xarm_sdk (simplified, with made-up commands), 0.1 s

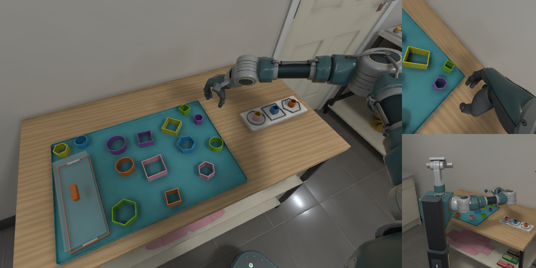R 617 -353 914, 0 0 -100, 98 -19 0, 46, tips 15 16 125, 24 77 126, 7 77 126, -10 40 66, -22 39 59. Base. Camera 289 151 1493, 36 -47 -80, -77 -64 3
arm.set_servo_cartesian([616.9, -353.2, 914.4, 179.9, 0.1, 79.2])
arm.set_gripper_position(408)
arm.move_thumb(14.8, 16.0, 124.8)
arm.move_index(24.1, 77.1, 125.7)
arm.move_middle(6.6, 77.1, 125.6)
arm.move_ring(-10.2, 40.3, 65.7)
arm.move_little(-21.9, 39.1, 59.3)
base.move(0.0, 0.0, 0.0)

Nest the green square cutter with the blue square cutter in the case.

arm.set_servo_cartesian([660.4, -325.7, 914.0, 179.8, 0.2, 83.7])
arm.set_gripper_position(406)
arm.move_thumb(14.9, 15.7, 124.8)
arm.move_index(24.1, 77.2, 125.7)
arm.move_middle(6.7, 77.2, 125.6)
arm.move_ring(-10.3, 40.6, 65.5)
arm.move_little(-21.7, 38.9, 59.3)
